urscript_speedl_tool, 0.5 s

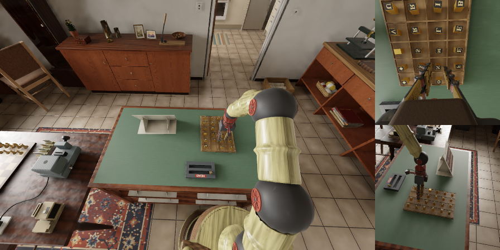R 252 875 530, 0 100 0, 100 0 -3, 32. Base. Camera 941, 0 81 59, 100 0 0

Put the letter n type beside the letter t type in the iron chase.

speedl(in_tool([0.000, 0.000, 0.039, 0.00, 0.01, 0.02]), a=5)
rq_move(194)
set_base([0.000, 0.000, 0.000])
